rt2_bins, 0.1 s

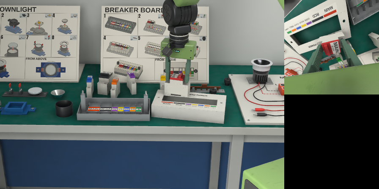R 846 -24 92, 1 0 -100, 70 72 0, 55. Base. Camera -427 755 744, 81 -41 -43, -45 -89 0

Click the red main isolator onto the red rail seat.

0 128 128 128 128 128 128 173 128 128 128
